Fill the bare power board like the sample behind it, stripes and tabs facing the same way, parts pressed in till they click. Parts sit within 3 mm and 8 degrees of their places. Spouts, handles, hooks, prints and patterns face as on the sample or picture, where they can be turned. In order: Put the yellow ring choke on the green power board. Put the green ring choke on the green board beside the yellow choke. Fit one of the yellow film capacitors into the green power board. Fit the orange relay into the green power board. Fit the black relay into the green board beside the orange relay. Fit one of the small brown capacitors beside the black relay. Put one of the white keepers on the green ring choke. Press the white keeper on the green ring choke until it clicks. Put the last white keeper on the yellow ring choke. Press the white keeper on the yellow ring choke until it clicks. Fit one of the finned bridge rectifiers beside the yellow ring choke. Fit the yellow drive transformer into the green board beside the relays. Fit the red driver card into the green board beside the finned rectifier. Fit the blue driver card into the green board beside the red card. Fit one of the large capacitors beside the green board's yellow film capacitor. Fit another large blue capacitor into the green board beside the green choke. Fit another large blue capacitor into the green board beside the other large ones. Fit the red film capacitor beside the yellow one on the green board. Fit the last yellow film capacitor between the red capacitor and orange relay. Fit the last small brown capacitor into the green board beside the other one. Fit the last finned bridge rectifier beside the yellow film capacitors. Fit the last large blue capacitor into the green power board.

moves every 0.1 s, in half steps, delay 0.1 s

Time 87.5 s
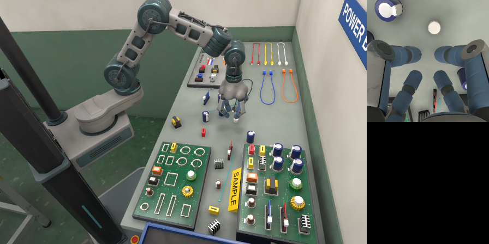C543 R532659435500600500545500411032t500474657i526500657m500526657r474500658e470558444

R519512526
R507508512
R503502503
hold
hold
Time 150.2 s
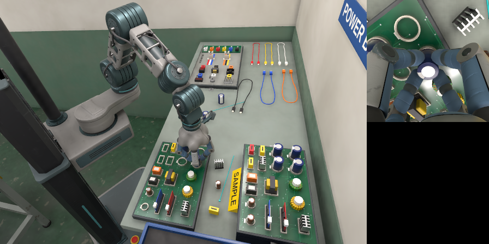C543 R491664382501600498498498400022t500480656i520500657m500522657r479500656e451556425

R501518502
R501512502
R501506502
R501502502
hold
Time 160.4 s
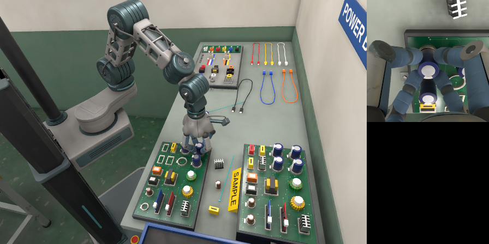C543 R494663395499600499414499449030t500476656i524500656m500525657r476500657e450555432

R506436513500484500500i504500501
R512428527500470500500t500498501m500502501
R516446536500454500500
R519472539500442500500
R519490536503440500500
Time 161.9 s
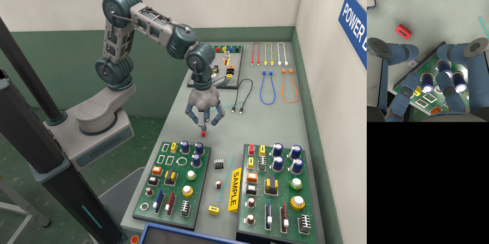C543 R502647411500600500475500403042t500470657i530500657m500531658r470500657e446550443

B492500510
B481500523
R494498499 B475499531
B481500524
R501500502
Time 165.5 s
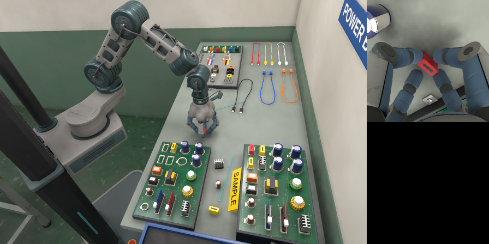C543 R500673425500600500484500401027t500478659i520500658m500524660r480500658e449559442

Rt500516490i480500487m500474484r521500487
Rt500530479i462500469m500454465r538500469
Rt500539469i455500454m500445447r545500454
Rt500538472i457500458r543500458
R499488498m500446448
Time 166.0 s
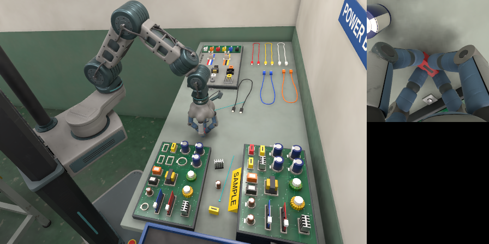C543 R500673425500600500484500401023t500480656i513500654m500522658r487500654e449559442

R499464498i458500459
R484440490r542500459
R458422477500502500500
R427426462498504501500
R400450448498506501500
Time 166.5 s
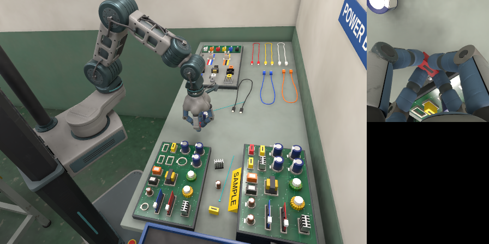C543 R494659422501600500483500402023t500480656i513500654m500522658r487500654e441553443

R387478438498508501500
R385494436500508503500
R399506446500508503500
R418520456e468498490
R443530469498504501500
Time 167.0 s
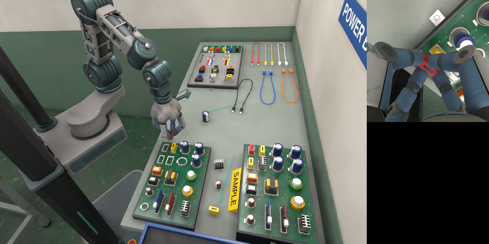C543 R466656407501600499476499403023t500480656i513500654m500522658r487500654e423545443

R470534483i459500460m500446447
R489526493
R499514498
hold
hold
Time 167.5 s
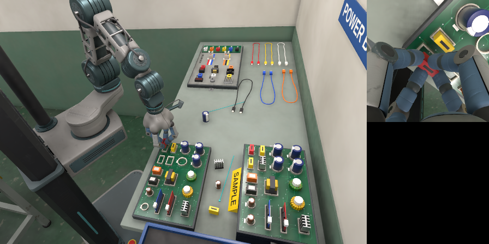C543 R460662404500600499475499403023t500480656i513500654m500522658r487500654e423546440

R500498500r541500460
R500502500498500501500
R500506503498500504500
R503510503
R501512502498500501500
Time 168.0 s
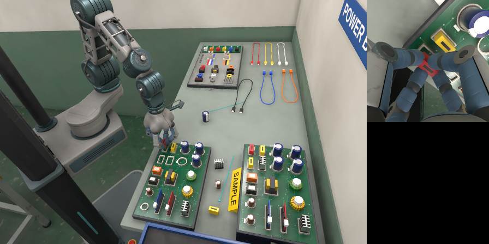C543 R460663404498600498475498403023t500480656i513500654m500522658r487500654e423546440

R500512500i459501461m500446446
R500512500
R500512500
R500512500
R500512500
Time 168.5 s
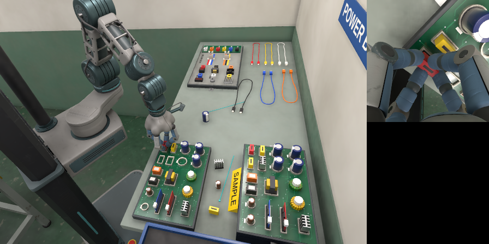C543 R460666404498600497475497403023t500480656i513500654m500522658r487500654e425547438

R500514500i459501462m500446445r541501461
R500516500
R500520500
R500522500i458500457m500447450r542500457
R500524500
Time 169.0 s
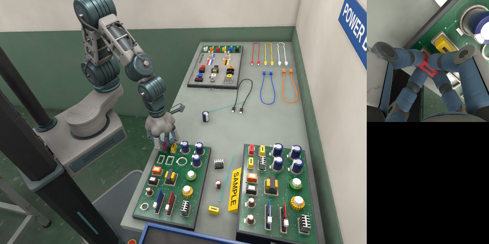C543 R460667404498600497475497403023t500480656i513500654m500522657r487500654e426548438

R500520500
hold
R500518500
R500512500
R500506500
R500502500
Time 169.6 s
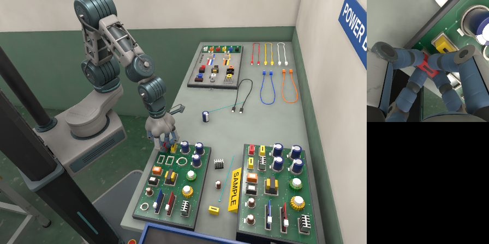C543 R460668404499600497475497403023t500480656i513500654m500522657r487500654e426548437

R500498500
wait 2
Rt500530481i465500470m500455465r535500470
R500496500t500511495i487500492m500482492r514500492
R500494500t500499500i501500500m500501500r499500500
R499488498t500497500i503500500m500503500r497500500
R502472496t500496500i504500500m500505500r495500500
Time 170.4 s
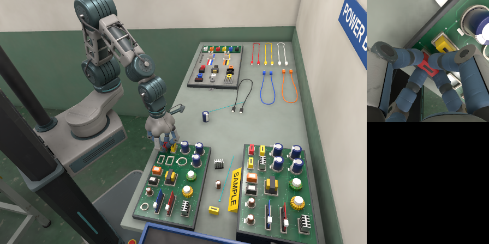C543 R460667404498600497475497403027t500478657i515500655m500524658r485500655e426548438

R507454486t500492500i513500501m500507499r487500501
R527448457i513500502r487500502
R548452427502502499500i511500502m500503499r490500502
R564470401502504499500t500499501m500501500
R570486390500504497500i503500501r497500501
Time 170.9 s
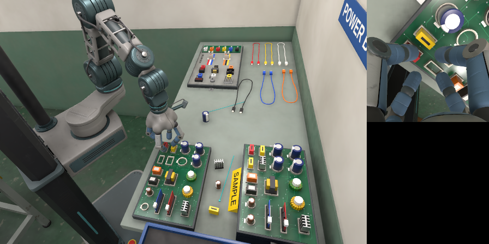C543 R466656396499600497475497403042t500469657i527500656m500531657r472500656e426546437

R572498386499504496500
R572500386501504494500i501500501
R574500385501504494500
R574502385501504494500e558546416
R570502390499504496500e555550416
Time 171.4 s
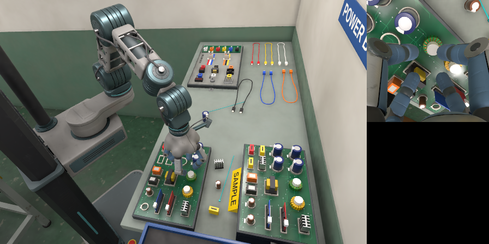C543 R485654366501600498471499404042t500469658i530500657m500531658r470500657e444554416

R564502398499504496500e547546422
R555508413
R543518433499502496500
R527526460
R512528483
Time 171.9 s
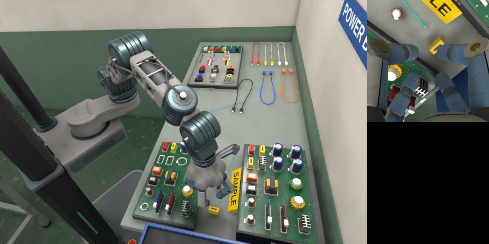C543 R501657339504600499468500405042t500469658i531500657m500531658r470500657e457568393

R505518496
hold
hold
hold
R500500500500474500500
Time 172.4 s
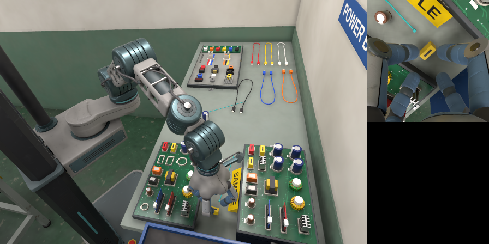C543 R502660338505600498468500405042t500469658i531500657m500531658r470500657e458569393

R499500498500446503500
R499500498500434503500
R500500500498430501500
R500500500498428501500
R499500498500426503500
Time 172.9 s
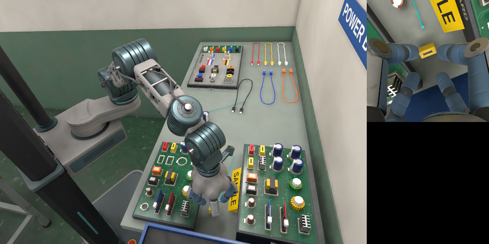C543 R502660338504600500512499401042t500469658i531500657m500531658r470500657e458569392

R499500498500426503500
R500500500498428501500
R498500501497428503500e506504501
R499502498498428504500
R500510500500430503500
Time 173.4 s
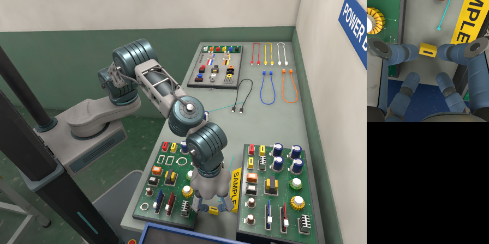C543 R502660338502600500572499430042t500469658i531500657m500531658r470500657e459569391

R499520498498436501500
R500538500498460501500
R501552502
R500552500500498500500
R499538498e505524493
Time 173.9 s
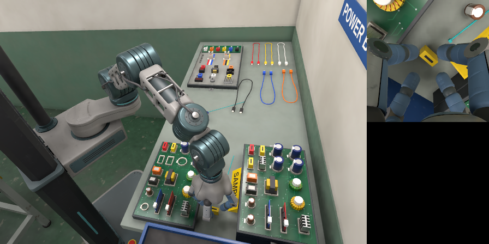C543 R502668338500600500595500468042t500469658i531500657m500531658r470500657e461572389

R498518501
hold
R500500500
hold
hold
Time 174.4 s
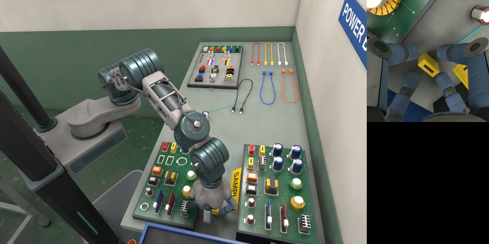C543 R501673338500600500595500468042t500469658i531500657m500531658r470500657e462575388

hold
Rt500513500i488500500m500488500r511500501
hold
Rt500513500i488500500m500487500r512500500
Rt500502499i491500499m500498499r510500499
Rt500517490i479500488m500475486r521500487
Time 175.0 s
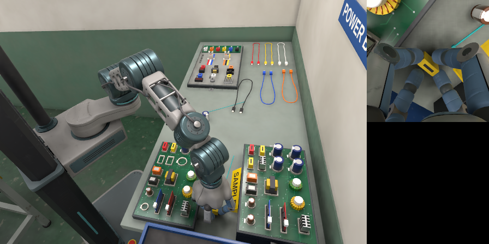C543 R501673338500600500595500468027t500479660i519500658m500524660r481500658e462575388

Rt500531478i463500469m500455465r538500469
Rt500540469i455500453m500445447r545500453
Ri457500456m500446448r543500457
R500488500t500538472r542500458
R498466501i457500457m500446449
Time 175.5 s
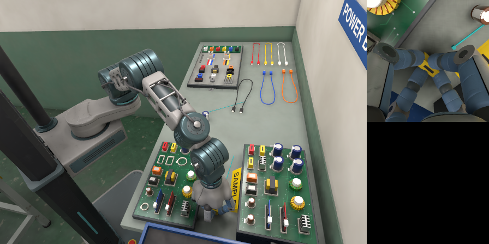C543 R501673338500600500595500468023t500481657i513500655m500523658r487500654e462575388

R486444514500508500500i458500458
R468430537500522500500
R450432559500540500500
R436450576500556500500
R431470580501566502500
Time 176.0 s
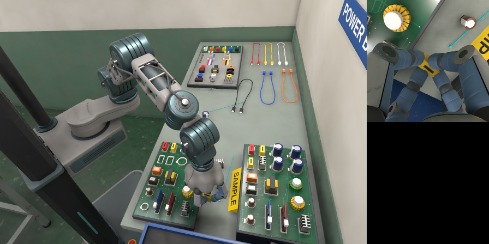C543 R495659345501600500588499453023t500481657i513500655m500523658r487500654e455565398

R431484577501570502500
R436494573501570502500
R438498572501570502500
R438498572500570500500t500538471m500446447r542500459
R438500572500570500500
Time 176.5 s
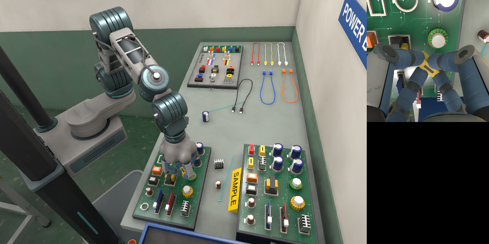C543 R476655367501600499538499407023t500481657i513500655m500523658r487500654e438551419

R434502575501566502500
R434506575501564502500
R439516568501554502500
R450528556501540502500
R468536537500524500500i458501459r541501460
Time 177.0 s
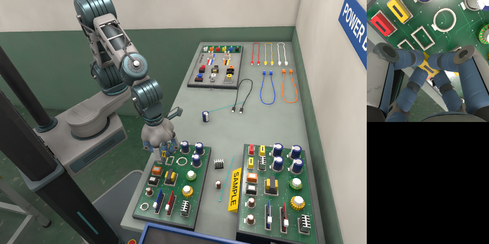C543 R461656385500600499486499401023t500481657i513500655m500523658r487500654e428546431

R484536518500510500500
R495526507
R498514501501500502500
hold
hold
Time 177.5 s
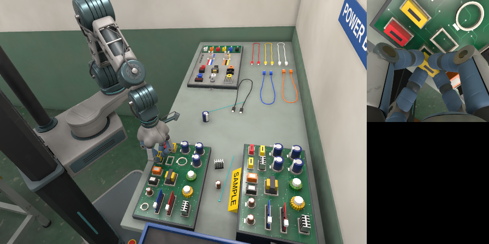C543 R456664390500600499475499403023t500481657i513500655m500523658r487500654e427547431

hold
R504504502496500501500i458501460m500446446r541501461
R504510502491500502500
R503512503
R500512500
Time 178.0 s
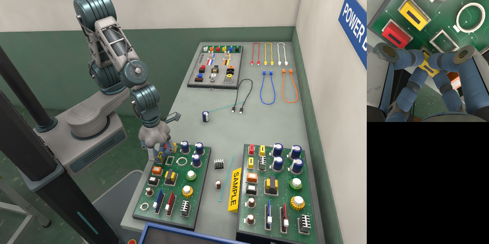C543 R457665390499600495475495403023t500481657i513500655m500523658r487500654e428547432

R502512499
R503514500
R500518500i459501461m500446445r541501462
R500520500
R502520499i457500456m500447450r543500456e502512490
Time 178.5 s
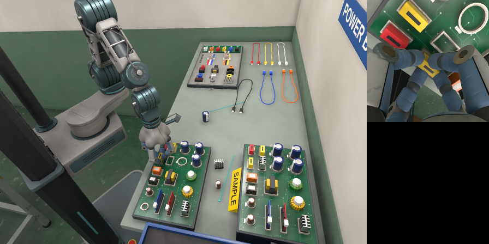C543 R457667390499600495475495403023t500481656i513500655m500523658r487500654e429548431

R503518500
R503520500
R503518500
R503514500
R503508500
R503502500
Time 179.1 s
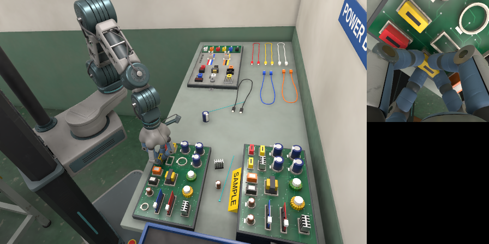C543 R457668390499600495475495403023t500481656i513500654m500523658r487500654e428548431

R503498500
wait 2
R502496499t500530481i465500470m500455466r535500470
Rt500511495i486500492m500482492r514500492
R500492500t500499500i501500500m500501500r499500500
R500488500t500497500i503500500m500503500r497500500
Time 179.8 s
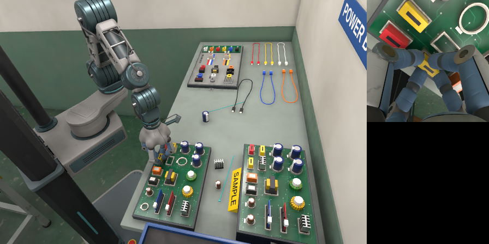C543 R457667390499600495475495403025t500480657i514500655m500524658r486500655e428548431

R503472497t500496499i504500499m500504499r496500499
R511456494500502500500t500493500i511500501m500505499r489500501
R539450478501506502500i512500502m500503499r488500502
R571452460503508500500
R595468445503512500500i505500502r495500502
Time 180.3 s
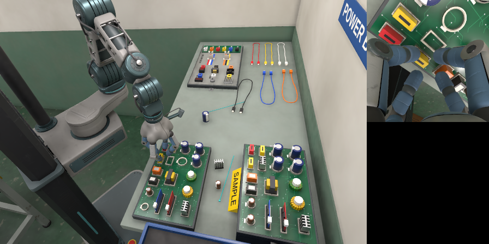C543 R462658387499600495473495404039t500472657i525500656m500529657r475500656e427546433

R607486438504516499500
R612498434503520497500
R612500434503520497500
R605500439503518497500
R598504443502514496500
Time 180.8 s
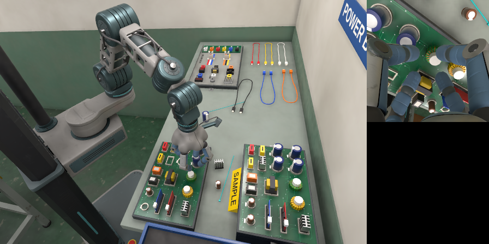C543 R491654370498600499458499409039t500471657i529500658m500529657r471500658e446554418

R583510453500512497500
R563518464500508497500
R538526480500504497500
R517528489
R505516496
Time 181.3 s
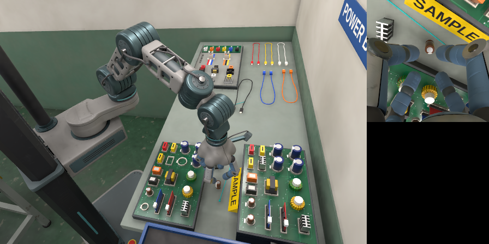C543 R508659361499600500451500413039t500471657i529500658m500529657r471500658e460563406

R500506500
hold
hold
Rt500504501i495500500m500496501r505500500
hold
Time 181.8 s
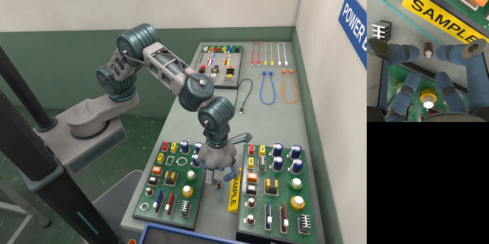C543 R508660360500600500451500413038t500472657i528500658m500529657r472500658e460564405

Rt500504500i496500500m500495500r504500500
Rt500509496i486500494m500487494r514500494
Rt500501500i499500500m500499500r501500500
Ri502500501r498500501
R500502500
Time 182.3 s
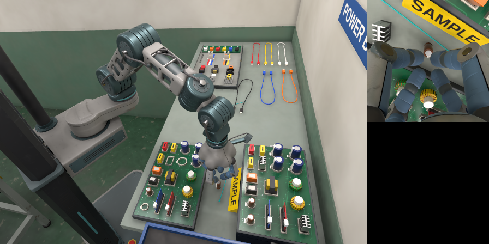C543 R508660360500600500451500413023t500478656i519500656m500520656r481500656e460564405

Rm500502501
hold
Ri501500500
R500504500
R500516500500496500500
R501532502500492500500e506520498
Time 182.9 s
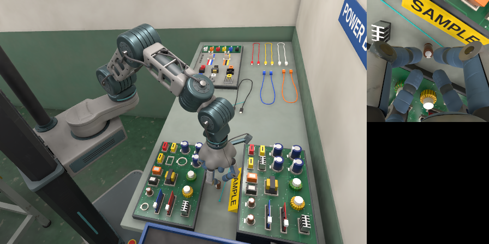C543 R508661360500600500451500413029t500476658i524500658m500524658r477500658e460565405

R503542500500492500500
R500544500
R500536500
R500526500
hold
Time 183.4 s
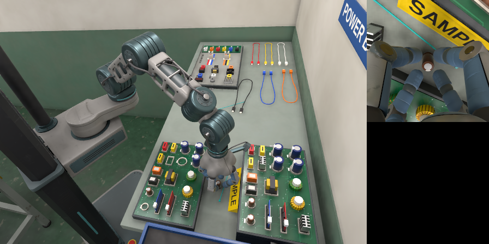C543 R508671360500600500455500411029t500476658i524500658m500524658r477500658e462570403

R500504500
R500500500
hold
Rt500506500i494500500m500494500r506500500
Rt500506499i494500498m500495498r505500498
Rt500513494i481500491m500481491r519500491
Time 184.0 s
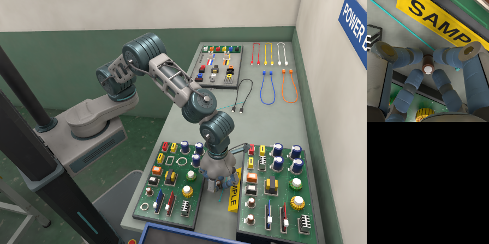C543 R508672360500600500455500411024t500479658i522500658m500521658r479500658e463570403

Rt500505500i495500500m500495500r505500500
Rt500499501i503500501m500503501r498500501
Rt500509495i486500492m500486492r514500492
Rt500520486i469500478m500469478r531500478
Rt500526481i461500469m500461469r538500469
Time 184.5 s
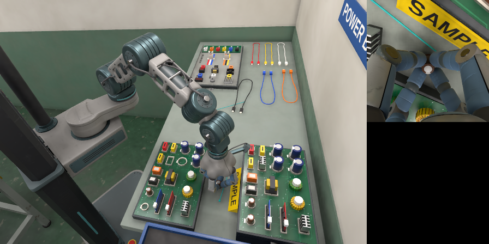C543 R508672360500600500455500411013t500485656i516500655m500516655r484500655e463570403

R500496500t500524484i463500471m500463471r537500471
R500478500
R494454499
R474428493500504500500
R446416485500512500500
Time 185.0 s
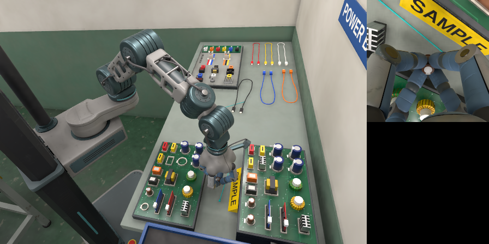C543 R507666360500600500455500411011t500485655i515500655m500515655r485500655e462568404

R414428475500520500500
R390450466501528502500
R379472463500534503500
R375486461500538503500
R371496463500540503500
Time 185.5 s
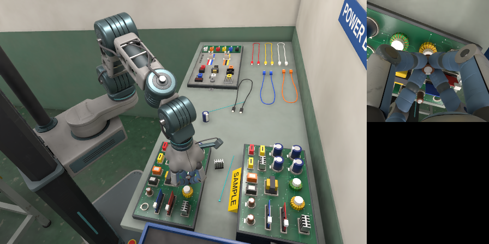C543 R481651352500600499435500424011t500485655i515500655m500515655r485500655e447556407

R371500463498538501500
R379506463500534500500
R390514466501528502500
R424534477500518503500
R459552487500508503500e491520476
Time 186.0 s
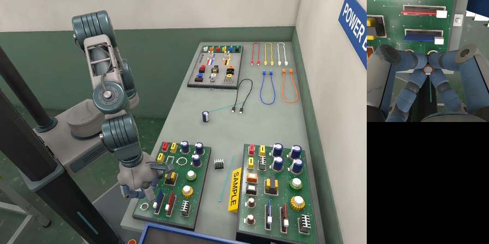C543 R450653343500600499415499447011t500485655i515500655m500515655r485500655e434552404

R485552497
R494538499
R500520500
hold
hold
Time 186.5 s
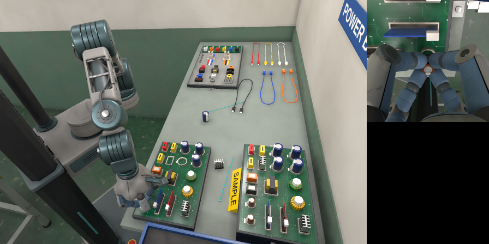C543 R446663342499600500414499449011t500485655i515500655m500515655r485500655e433556400

hold
R502506499497500500500
R502512499494500499500
R500514500
R500514500
R500514500
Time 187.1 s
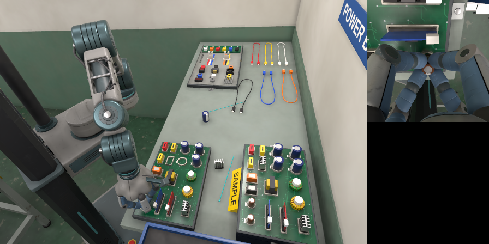C543 R446665342499600497414498449011t500485655i515500655m500515655r485500655e433556400

R500516500
R500520500t500522486m500463471
R499524498
R499526498t500524484m500464472
R500526497
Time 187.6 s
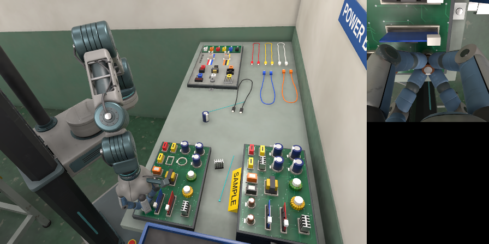C543 R446667342499600497414498449011t500485655i515500655m500515655r485500655e433557399

hold
hold
R500518500
R500512500
R500506500
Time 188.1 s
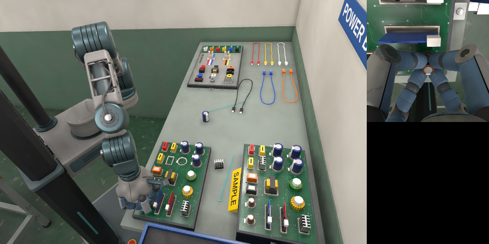C543 R446667342499600497414498449010t500486654i515500655m500515655r485500655e433557399

R500500500
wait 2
R500500500t500518489i471500480m500471480r529500480
R500498500t500506497i489500495m500489495r510500495
Rt500499500i501500500m500501500r499500500
R500494500t500497500i503500500m500503500r497500500
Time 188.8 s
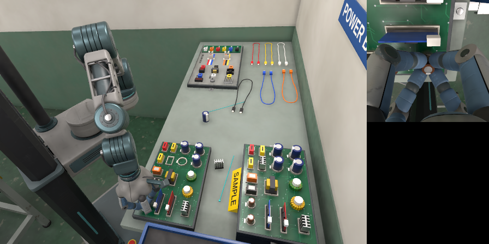C543 R446667342499600497414498449013t500484655i516500655m500516656r484500655e433557399

R500478500t500496500i505500500m500505500r495500500
R504456502t500488501i512500501m500512501r488500501
R519436510500496500500t500488502i512500502r488500502
R539430522501488502500
R570448541504472502500t500496501m500504501
